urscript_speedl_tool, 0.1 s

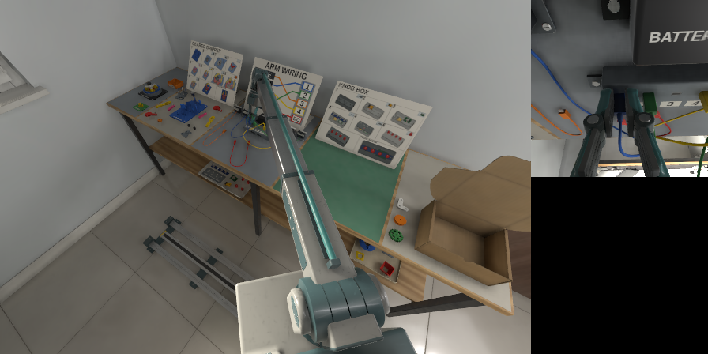R -82 709 956, -23 90 -37, 85 0 -53, 12. Base. Camera 1561, 0 79 61, 100 0 0

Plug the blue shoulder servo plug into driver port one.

speedl(in_tool([0.000, 0.000, 0.000, 0.00, 0.00, 0.00]), a=5)
rq_move(197)
set_base([0.000, 0.000, 0.00])
